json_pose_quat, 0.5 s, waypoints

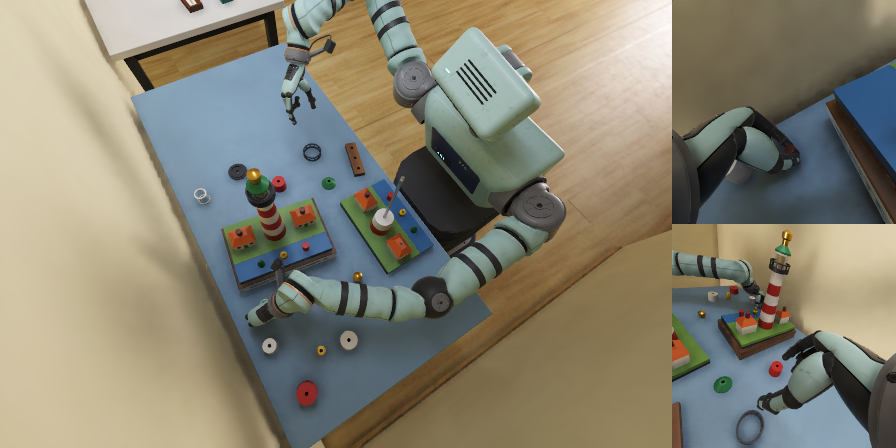R 460 -301 200, -13 41 -90, 96 30 0, 40, tips 13 3 105, 13 75 106, 5 37 62. L 796 59 17, 4 -26 -97, -99 -16 0, 3, tips 13 -27 104, 14 -48 105, 5 -37 59. Base. Camera 712 222 819, -24 -31 -92, -85 52 5
{"right": {"position": [0.460, -0.301, 0.200], "rotation": [0.180, -0.579, -0.784, -0.131], "gripper": 0.040, "thumb": [0.013, 0.003, 0.105], "index": [0.013, 0.075, 0.106], "middle": [0.005, 0.037, 0.062]}, "left": {"position": [0.796, 0.059, 0.017], "rotation": [0.084, 0.754, -0.644, 0.099], "gripper": 0.003, "thumb": [0.013, -0.027, 0.104], "index": [0.014, -0.048, 0.105], "middle": [0.005, -0.037, 0.059]}, "base": [0.000, 0.000, 0.000]}

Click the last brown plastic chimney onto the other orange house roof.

{"right": {"rotation": [0.178, -0.581, -0.784, -0.131], "middle": [0.006, 0.037, 0.062]}, "left": {"position": [0.794, 0.058, 0.039], "rotation": [0.084, 0.753, -0.645, 0.097], "gripper": 0.000, "thumb": [0.015, -0.039, 0.101], "index": [0.015, -0.036, 0.101], "middle": [0.005, -0.037, 0.055]}, "base": [0.000, 0.000, -0.001]}
